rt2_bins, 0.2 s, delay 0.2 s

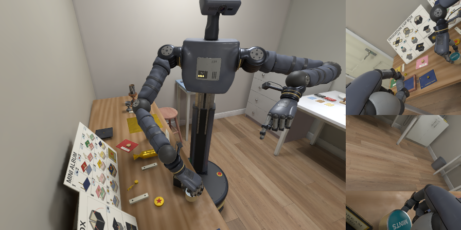R 553 -22 59, 1 1 -100, 15 99 1, 31, tips 15 14 124, 15 75 125, 6 44 67, -10 40 59, -21 40 54. L 453 259 333, 24 4 -97, -75 64 -16, 0, tips 33 -78 95, 29 -110 121, 5 -40 64, -9 -38 59, -21 -38 54. Base. Camera 1036 -13 711, -85 -17 -49, -19 98 0

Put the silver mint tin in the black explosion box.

0 128 128 128 128 128 128 213 128 128 128 128 128 128 128 129 127 128 129 127 128 128 128 128 128 128 128 128 128 255 128 128 128 128 128 128 128 128 128 128 128 128 128 128 128 128 128 128
